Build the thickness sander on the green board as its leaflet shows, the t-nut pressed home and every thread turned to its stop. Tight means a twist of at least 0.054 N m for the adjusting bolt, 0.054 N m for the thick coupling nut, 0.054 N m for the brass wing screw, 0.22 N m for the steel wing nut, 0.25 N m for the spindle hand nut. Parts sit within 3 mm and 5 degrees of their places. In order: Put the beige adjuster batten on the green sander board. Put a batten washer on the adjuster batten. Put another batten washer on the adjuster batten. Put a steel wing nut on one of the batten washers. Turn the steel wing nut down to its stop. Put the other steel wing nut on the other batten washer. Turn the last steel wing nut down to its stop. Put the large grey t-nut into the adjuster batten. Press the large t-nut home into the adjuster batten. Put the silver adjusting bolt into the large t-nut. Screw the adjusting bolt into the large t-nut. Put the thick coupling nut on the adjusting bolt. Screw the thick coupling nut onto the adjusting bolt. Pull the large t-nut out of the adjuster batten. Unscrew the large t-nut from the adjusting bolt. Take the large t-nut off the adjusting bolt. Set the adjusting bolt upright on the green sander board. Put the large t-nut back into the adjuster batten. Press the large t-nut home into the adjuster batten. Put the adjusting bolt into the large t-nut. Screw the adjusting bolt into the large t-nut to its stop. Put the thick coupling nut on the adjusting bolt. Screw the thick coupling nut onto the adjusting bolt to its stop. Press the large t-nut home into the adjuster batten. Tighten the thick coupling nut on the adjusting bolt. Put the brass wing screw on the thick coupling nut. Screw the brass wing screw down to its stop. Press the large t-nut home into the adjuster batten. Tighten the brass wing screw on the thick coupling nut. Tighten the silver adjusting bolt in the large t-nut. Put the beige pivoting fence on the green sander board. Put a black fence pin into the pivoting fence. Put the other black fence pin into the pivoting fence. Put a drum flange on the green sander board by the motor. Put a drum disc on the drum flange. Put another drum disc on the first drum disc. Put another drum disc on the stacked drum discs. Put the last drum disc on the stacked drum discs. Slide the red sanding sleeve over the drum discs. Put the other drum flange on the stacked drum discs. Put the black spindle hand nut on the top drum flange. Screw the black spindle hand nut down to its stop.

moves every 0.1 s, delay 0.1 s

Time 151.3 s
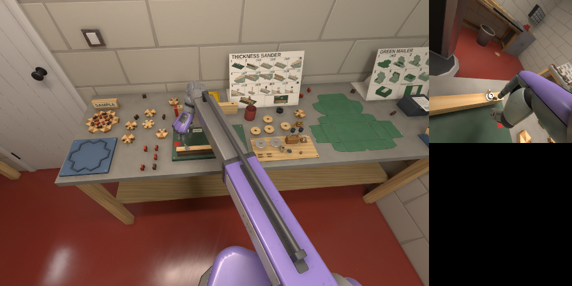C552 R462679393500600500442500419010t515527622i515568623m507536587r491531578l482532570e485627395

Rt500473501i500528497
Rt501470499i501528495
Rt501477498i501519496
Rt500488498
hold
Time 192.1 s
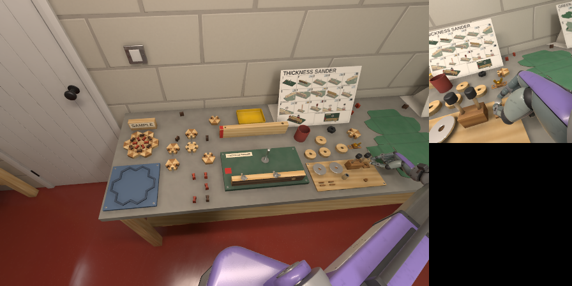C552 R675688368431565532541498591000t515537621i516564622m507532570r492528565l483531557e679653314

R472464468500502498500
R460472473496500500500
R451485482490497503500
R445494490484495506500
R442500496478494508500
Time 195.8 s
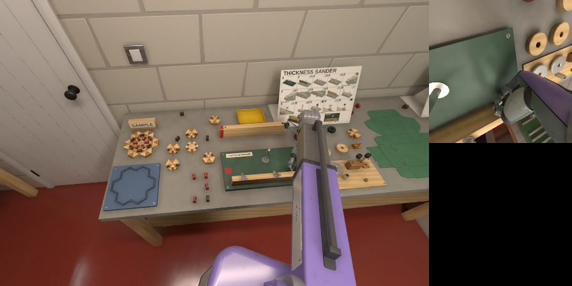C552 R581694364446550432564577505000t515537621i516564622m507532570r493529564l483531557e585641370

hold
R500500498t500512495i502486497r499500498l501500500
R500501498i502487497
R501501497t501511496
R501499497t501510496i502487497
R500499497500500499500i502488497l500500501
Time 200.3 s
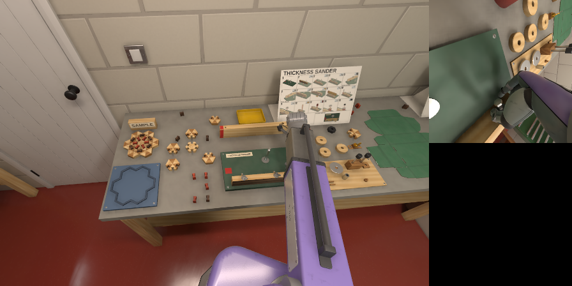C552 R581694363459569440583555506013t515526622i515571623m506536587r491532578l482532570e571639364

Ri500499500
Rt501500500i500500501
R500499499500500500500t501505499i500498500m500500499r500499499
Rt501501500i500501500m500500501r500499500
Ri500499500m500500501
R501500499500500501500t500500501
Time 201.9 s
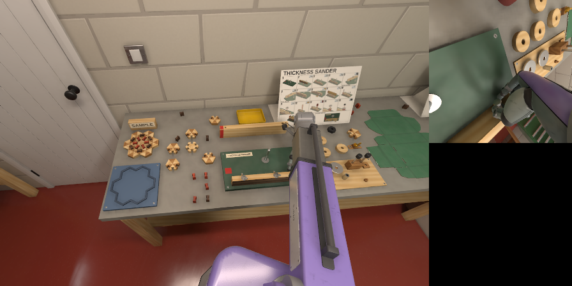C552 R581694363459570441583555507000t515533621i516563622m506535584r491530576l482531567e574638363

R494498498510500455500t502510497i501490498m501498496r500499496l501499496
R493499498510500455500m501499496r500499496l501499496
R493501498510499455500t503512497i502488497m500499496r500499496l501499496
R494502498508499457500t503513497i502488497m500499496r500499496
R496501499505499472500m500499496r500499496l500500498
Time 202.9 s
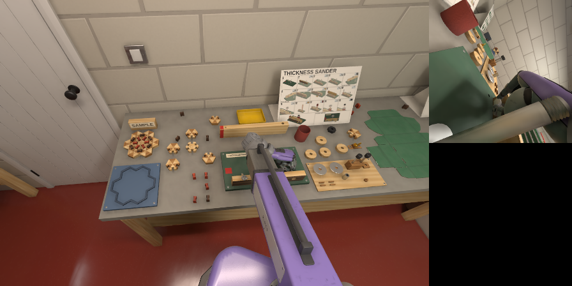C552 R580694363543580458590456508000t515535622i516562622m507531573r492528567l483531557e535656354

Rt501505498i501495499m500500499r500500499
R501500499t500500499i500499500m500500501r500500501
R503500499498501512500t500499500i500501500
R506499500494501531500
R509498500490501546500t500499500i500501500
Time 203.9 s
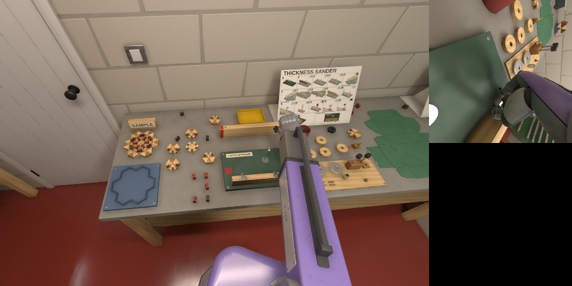C552 R581695363467575443589545508006t514529622i515568623m507532574r492528568l483531559e569638362

R501499499r500502505l500500505
Rt501500500m499501503l500500505
Rm499501503r499501504l500501506
R500499499500500501500t501502500i500502500m499503504
R501500499500500508500t500505500i500499500m500502503
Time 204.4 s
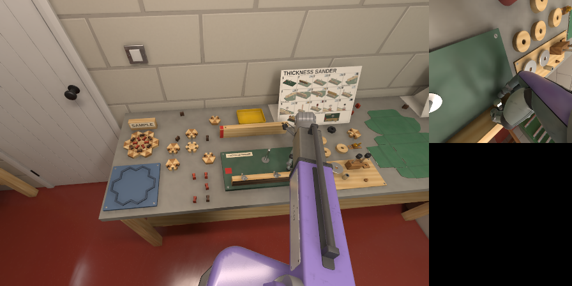C552 R581694363453566441578562507011t515525622i515569623m506534584r492531576l483531568e578638364

R502500499500500513500i500495500
R502500499500500511500t500504500i501492499l500501501
Rt500504500i500498500
Ri500499500
R500499499500501497500t500502499i500501500r500500499
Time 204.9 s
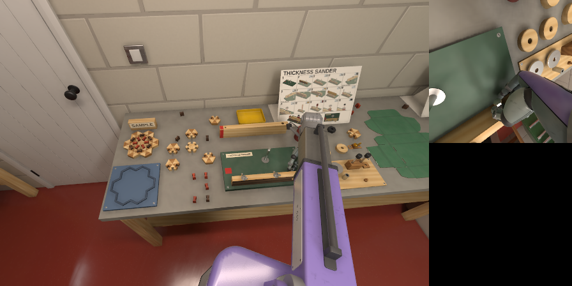C552 R581694363445559441569572507004t515531622i516565622m506536586r491531579l482532570e583639364

R498498499501501482500t501507498i501493499m500499497r500499497l501500498
R496497498503500467500t501513496i501487497m500498496r501499496l501499496
R494496498506500458500t501513496i501488497m500498496r501499496l502499496
R493497498508501455500t501513496i502487497m500498496r500499496l502499496
R493497498510501454500m500498496r500499496l501500496
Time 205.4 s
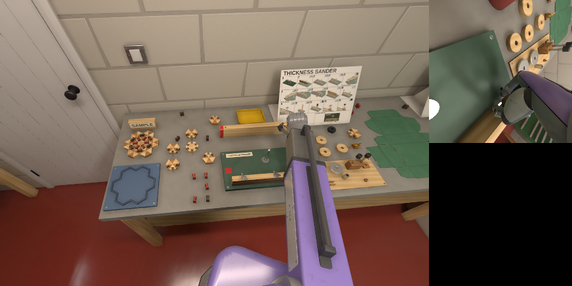C552 R581694363469577444591542508000t515535621i516562622m506534583r492530575l483531566e567638361

R493499497510500455500m500499496r500499496l501499496
R493500497509499455500t502511496i502489497m501499496r500499496l501499496
R493501498508499457500t501509497i501493498m501499496r500499496l501500496
R495501499505499471500t500506498i500495499m500499496r500499496l500500498
Rt501508497i501492498m500500497r500500496l500501499
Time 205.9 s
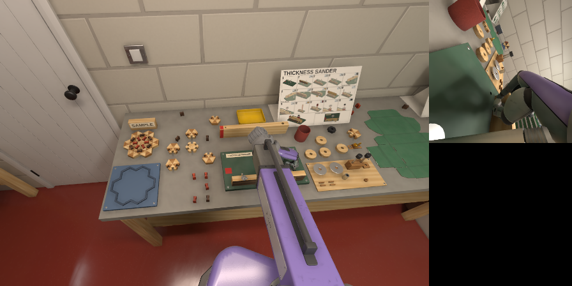C552 R580694362534583456594466508000t515535621i516563622m507532577r492529570l484530560e538653355

Rt502511496i502487497m500500497r500500496
R501499499500500500500i502486497m500500497l500500499
Rt502512496m500500497r500500496l500500499
Rt501506498i501493498m500500499r500500499
Rt499500500i500501500m500500502r500500501l500500501
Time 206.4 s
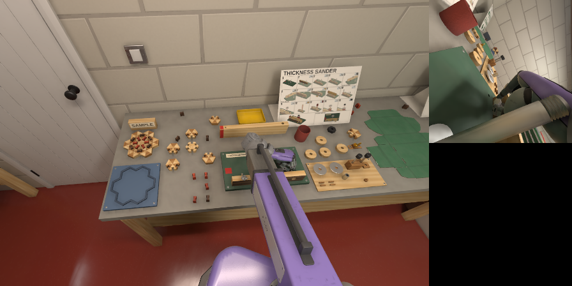C552 R580694362543580458590456508000t515535621i516562622m507532571r492528566l483531557e535656354

R502499500498500511500t500499500
R506498500494501531500i500501500
R509498500491501546500t500499500i500501500
R510499501489501552500t500499500i500501500
R509500501490499552500t500495500i500505500m500500501r500500501l500500501
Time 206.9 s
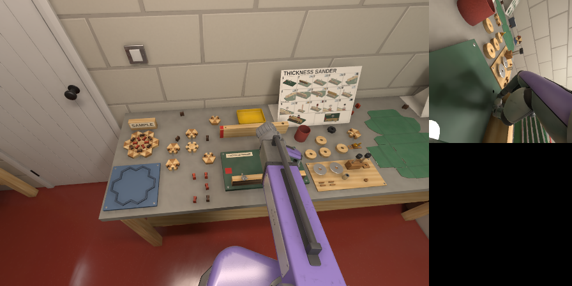C552 R580694362505587450600499509001t515533622i516565623m507532574r492528567l483531558e546645356

R509501501491499554500t500490500i500507500m500501503r500501505l500500502
R507500500494499542500i499507500r500501506l500501508
R504499500497500523500t500495500i499503500m499503509r499502507l499501507
R501499499i499500500r499502506l499501507
R500500499500500501500r500501503l499500503
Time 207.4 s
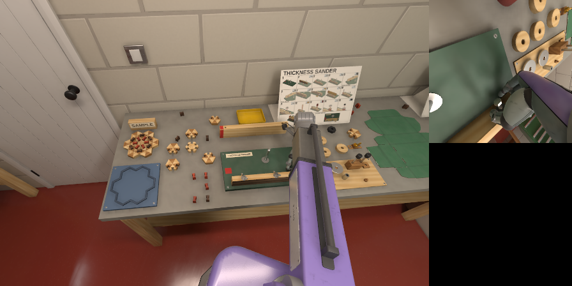C552 R581694363453566441579561507014t515524622i515573623m507534580r492530575l483532565e577638363

Ri500499500m500501503r500501502l500501505
Ri500499500m500501503
R501499499500500501500t500502500i500501500m500501503
R502500499500500507500t500505500i500497500
R502500499499500513500t500508500i500494500
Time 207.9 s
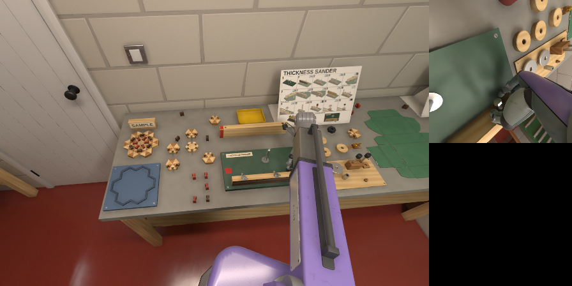C552 R581694363452565441578563507014t515525622i515572623m506536586r491531578l482532570e578638363

R502500499499500511500t500504500i501490499
Rt500504500i500496500
Rt500503500i500497500
Rt500501500i500504500
Rt500505499i500497500m500500499r500500499
R500499499500500497500t500510497i501490498m500499496r500499496l501499497
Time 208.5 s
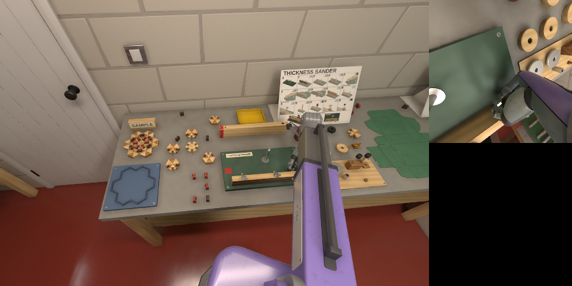C552 R581694363445559441570571506004t515532622i516565623m506536587r491532578l482532570e583639364

R498498499502500483500t501513496i502485497m500498496l501499496
R496497499503500467500t501512496m500498496r500499496l502499496
R494496498506501458500t502513495i502488497m500498496r500499496l502500496
R493497498508501456500m500499496r500499496l501500496
R493498498510501455500t502511496i501489497m501499496r500499496l501499496
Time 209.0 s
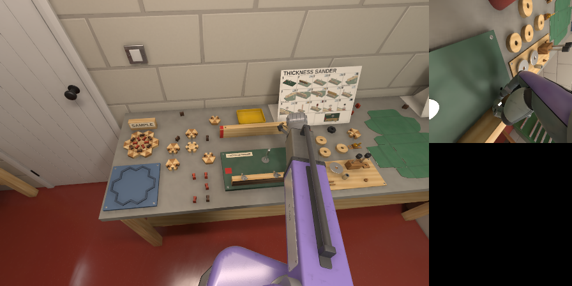C552 R581694363470577443591541508000t515535621i516562622m506534581r492530574l483531565e567638361

R493499498510500454500t502511496i502488497m501499496r500499496l500499496
R493500498510499455500t502512496i502487497m500499496r500499496l500500496
R493501498508499458500m500499496r500499496
R496501499505499472500m500499496r500499496l500500498
Rt502511496i502488497m500500496r500500496
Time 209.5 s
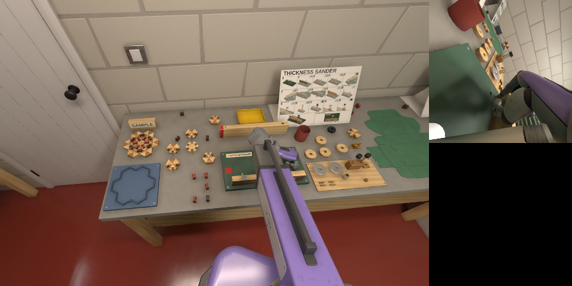C552 R580694362534583457594466508000t515535621i516562622m507532575r492529568l483531558e538653354

Rt502509497i501491498r500500496
Rt502507498i501493499m500501498
Ri500494499r500501498l501501501
Rt501503499i501497499m500500501r500500499l500500501
Rt500501500i501500500r500500501l500500501
R502499499498501511500t500499500i501500500l500499500
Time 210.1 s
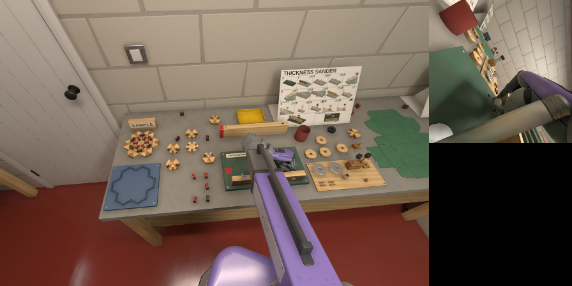C552 R580694362543580458589456508000t515535621i516563622m507533571r492529565l483531557e535657354

R506498500494501531500
R509498500491501546500t500499500i499500500
R510498501489500552500t500498500i499500500
R509499501490500552500t500495499i499504500l500500501
R509501501491499553500t500493499i500504500m500502505r499501505l500500502
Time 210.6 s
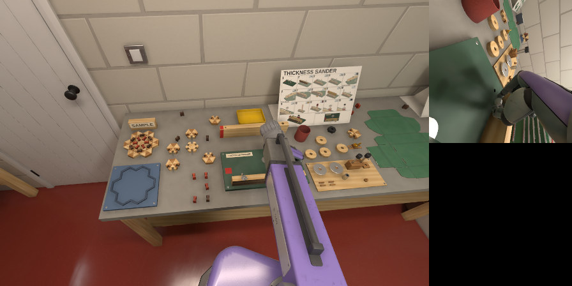C552 R580694362497586449599509509001t515533622i516566623m507532572r492528566l483530557e553642358

R507501501494499543500t500494500m500502506r499501506l500501508
R504499500498499523500t500497501i500501500l500501507
R501499499m500500508r500502507l500501506
R500499498500501501500m499502509r500502504
R500500499m499501506r500501503l500501502
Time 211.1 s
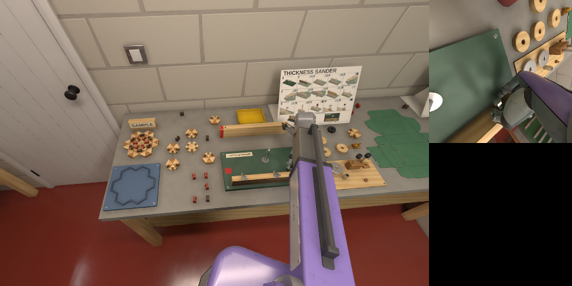C552 R581694363454567442579561508010t515526622i516569623m507534579r491530574l483531564e577638363

Rm500501503r500501502l500502505
R501500499500500501500t500502500i499499500m500501502r500500502l500501505
R502500499499500507500t500505500i500495500
R502501499499500513500t500505500
R502500500499500511500t500505500i501495499
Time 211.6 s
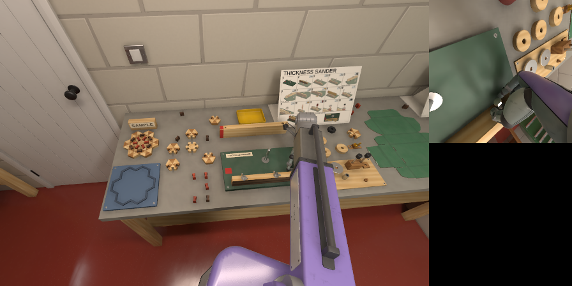C552 R581694363451564441576564506009t515528622i515567623m506536587r491531579l482532570e579638363

Rt500501500i500499500
Rt500505498i500495499m500499498r500500498l500500499
R500499499500500497500t501509497i501490498m500498496r500499496l501499497
R498498498502500483500t501511496i502486497m500498496l501499496
R495496498503500467500m500498496r500499496l501499496
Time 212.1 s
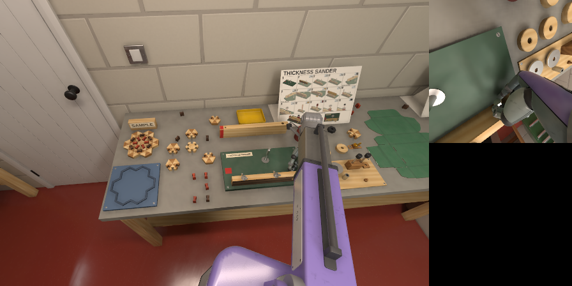C552 R581694363445559441571571506000t515534621i516563622m506535585r491531577l482532569e583639364

R493496498506500457500t501512496i502487497m500498496r500499496l501499496
R493497498508501455500m500498496r500499496l501500496
R492497497510501455500m501499496r500499496l501500496
R492499497510500455500i502488497m501499496r500499496l501500496
R492500497509499455500t502509497i502490497m500499496r500499496
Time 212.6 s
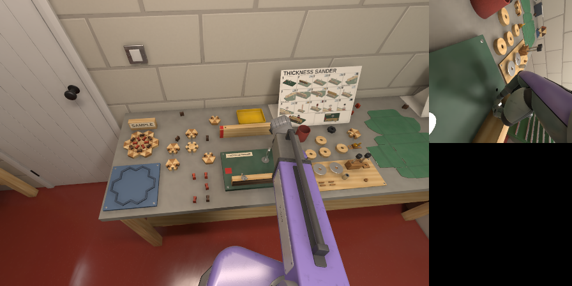C552 R581694363494586449599511508000t515534621i516561622m506532579r492530572l484531562e554641358

R492501498508499457500t501508498i501491498m500499496r500499496l500500498
R495501499505499472500t501507498i501492498m500499496r500499496l500500498
R498501499502499488500m500500497r500500496
R500500499l500501499
Rm500501498r500500497
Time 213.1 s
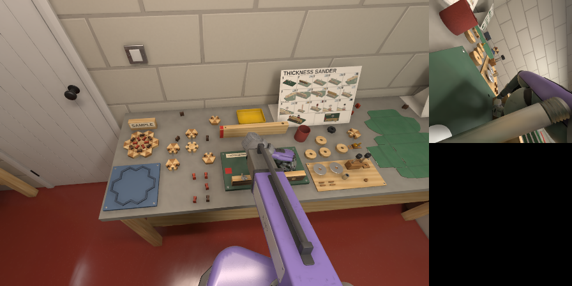C552 R580694362543580458590456508000t515535621i516562622m507531573r492528567l484530557e535656354

hold
Rt500503499i500496499r500500499l500500501
Rt500499500i500499500m500499501r500500501l500499500
R502499499498501511500i500501500
R505498500494501531500t500499500
R509497500491501546500t500499500i500501500
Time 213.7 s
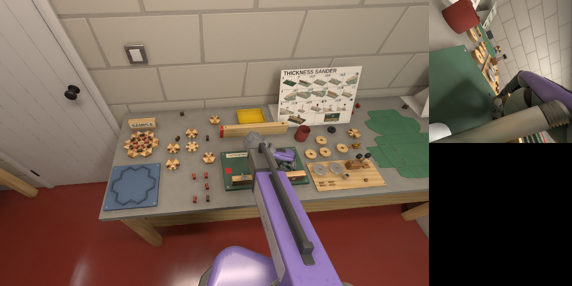C552 R580694362535583456593465508000t515534621i516564623m507531572r492528566l483530556e536655354

R510498501490500552500t500498500
R509500501490500553500t500495500i500504500m500500501r500500501l500500501
R508501501491499553500t500493500i499505500m500501503r500502505l500500502
R507501501494499542500t500495500i499503500m500503509r500501506l499501507
R505499500498499522500t500498501m500502507r499502508l500501507
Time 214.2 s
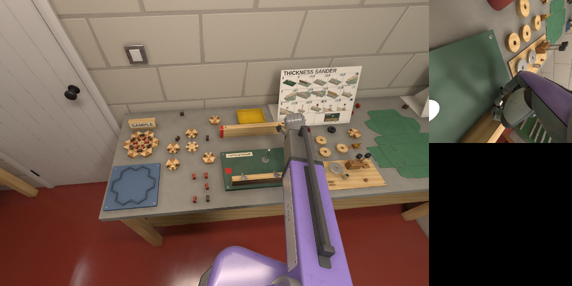C552 R581694362461572442585552507007t515528621i515569623m507532575r492529569l483530558e568638361

R501499499499500507500r499502507l500501507
Rm499501503l500501507
Rm499501503l499501506
R501500499500500501500t500502500m499503506r500500501l499501505
R502501499500500507500t500506500i500496500
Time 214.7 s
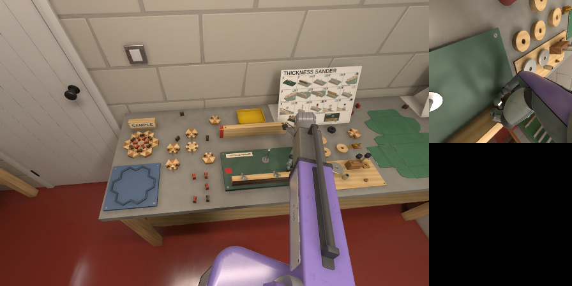C552 R581694363453566441578562507010t515527622i515569623m506534583r491531578l482532569e578638363

R503501500499501513500
R503501500499501511500t500505500i501496500
Ri501496500
Rt500502499i500498500
R500499499500500497500t501507497i501494499m500499498r500499498l501500499
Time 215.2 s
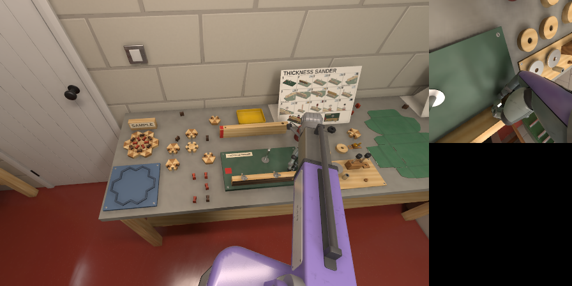C552 R581694363445559441570571506002t515533622i516564622m506536587r491531578l482532570e584639364

R498498499501500483500t501511496i501490498m501498496r500499496l502499496
R496496498503500467500t501513495i501488497m501498496
R494496498506500457500t502515495i502488497m500498496r500499496l502499496
R493497498508501455500t502513496m500498496r500499496l502500496
R493498498509501455500t502513496m500499496r500499496l501499496
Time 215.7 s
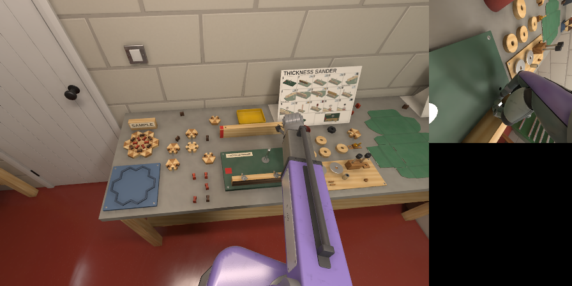C552 R581694363476580445594534508000t515535621i516562622m506534582r491530575l483531565e567638361

R493499497510500455500m500499496r500499496l501499496
R493500498509499454500t502511496i501489497m500499496r500499496l500499496
R493501498508498458500t502510497i501491498m500499496r500499496
R496501499505498472500t501508497i500492498m500499496r500499496
R499500499502499488500t502512496i502488497m500499496r500500496l500501499
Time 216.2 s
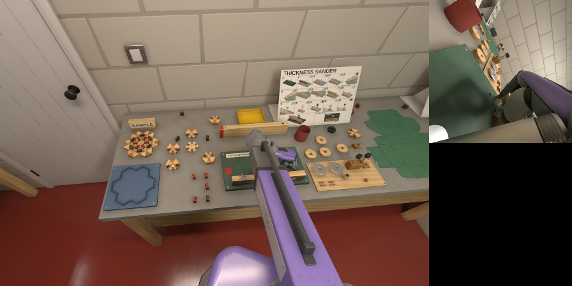C552 R580694362539582457591460508000t515535621i516563622m507532575r492528569l483530559e538653355

Ri502486496m500500497r500500496
Ri502487497m500500497l501501499
R500500500t502513496r500500497
Rm500501498r500500497
Rt501510497i501490498m500500499r500500498
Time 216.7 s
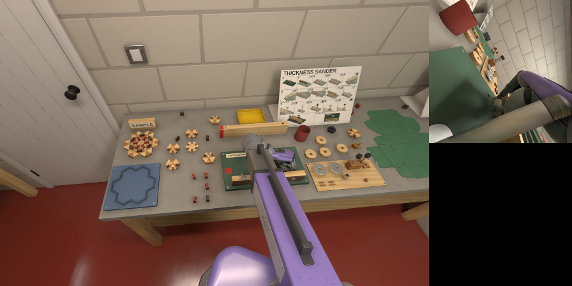C552 R580694363543580459589456508000t515535622i516562622m507532571r492528566l484531557e535657354

Rt500503499i500497500m500500501r500500499l500500501
R501500499499501504500t500499500i500501500r500500501
R504499500496501521500
R508498500492502539500t500499500i500501500
R510498500490501550500t500499500
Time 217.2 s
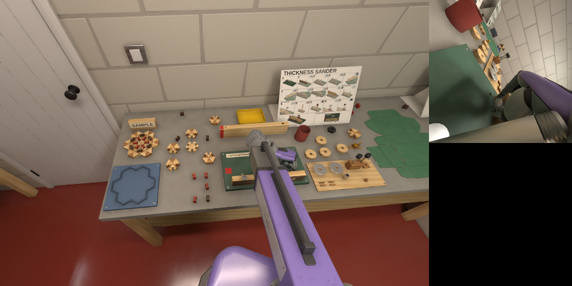C552 R580694362528585455596473508000t515534622i516564623m507532572r492528567l483531557e538653354

R509499501489500552500t500497499i500502500
R509500501490499553500t500493499i500505500m500501503r500500503l500500503
R508501501492499550500t500492499i499505500m500502506r500500504l499500505
R506500500496500533500t500496500i499503500m500501506r499502508l500499507
R503499500499500514500t500499501m500500507l499501508
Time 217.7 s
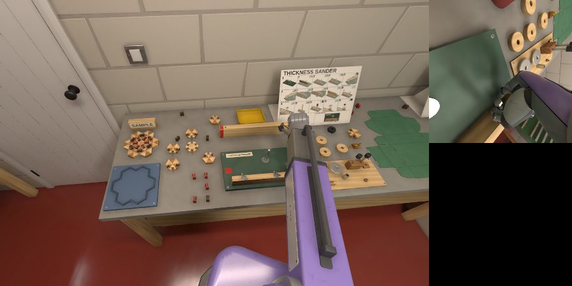C552 R581694363457569442582557507010t515526621i515569623m507534576r492528570l483531561e572638362

Rm500501507r500502505l500501505
Ri500499500r500501503l500501504
Rr500501502
R501500499500500504500t500504500i500498500m499502504l500501504
R502501499499500512500t500506500i500496500
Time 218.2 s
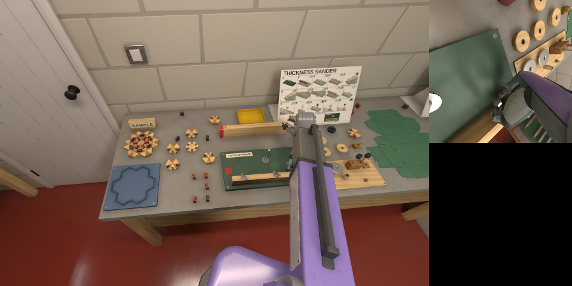C552 R581694363453566441579561507010t515526622i515569623m507535584r491531578l482531568e578638363

R502501499499500513500
R502500499499500508500t500505500i501496500
Rt500501500i500498500
Rt501505498i501495499m500500499r500500498l500501500
R499498499501500491500t501509496i501491498m501499496r500499496l501500497
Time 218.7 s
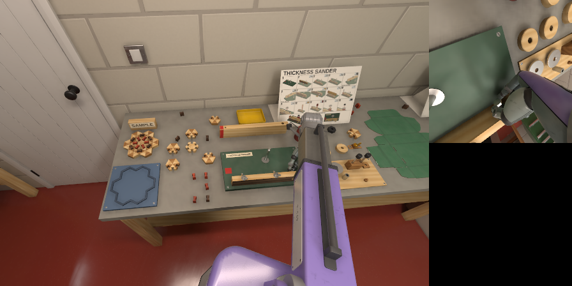C552 R581694363445559441570571506002t515532622i516564622m506536587r491531578l482532570e584639364

R497497499502500474500t501514495i502486497m501498496l502499496
R495496499505501461500i502488497m500498496r500499496l502499496
R493496498507501455500m500498496r500499496l501499496
R493497498509501455500t502512496m500498496r500499496l501499496
R493498498510500455500t502509497i501492498m500499496r500499496l501499496
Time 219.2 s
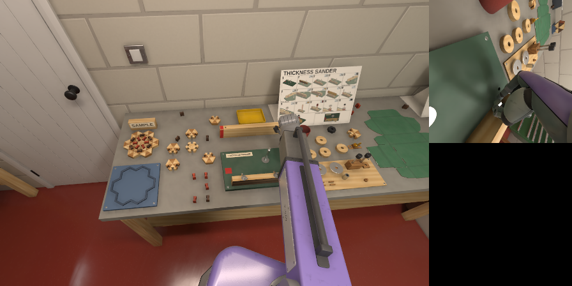C552 R581694362482582446596526508000t515535621i516561622m506534581r491530573l483531564e564638360

R493500498510499456500t502507498i501494499m500499496r500499496l501500496
R493501498509499455500t501505499i500496499m500499496r500499496
R494502499506499464500t501503499i500498499m500500497r500500496l500501500
R497501499503499480500m500501500r500500498l500501502
Rt501504499i500495499m500501502r500501500l500501504
